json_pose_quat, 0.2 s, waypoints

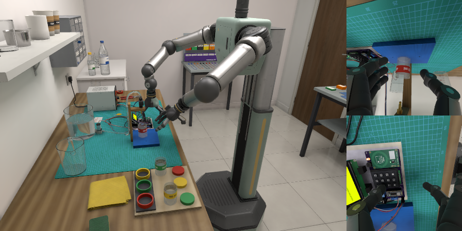R 516 -157 51, 0 0 -100, -100 2 0, 80, tips 0 -49 145, 23 102 130, 0 48 147, -23 103 129. L 492 37 95, 69 -18 -70, 24 97 -1, 69, tips 0 44 145, 23 -42 146, 0 -43 147, -23 -43 146. Base. Camera 613 1211 710, -16 -89 -42, -99 17 1
{"right": {"position": [0.516, -0.157, 0.051], "rotation": [0.000, 0.701, -0.713, -0.002], "gripper": 0.080, "thumb": [0.000, -0.049, 0.145], "index": [0.023, 0.102, 0.130], "middle": [0.000, 0.048, 0.147], "ring": [-0.023, 0.103, 0.129]}, "left": {"position": [0.492, 0.037, 0.095], "rotation": [0.382, 0.111, 0.916, -0.050], "gripper": 0.069, "thumb": [0.000, 0.044, 0.145], "index": [0.023, -0.042, 0.146], "middle": [0.000, -0.043, 0.147], "ring": [-0.023, -0.043, 0.146]}, "base": [0.000, 0.000, 0.000]}

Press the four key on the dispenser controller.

{"right": {"position": [0.516, -0.157, 0.041], "thumb": [0.000, -0.050, 0.145], "index": [0.023, 0.102, 0.129]}, "left": {"ring": [-0.023, -0.042, 0.146]}}
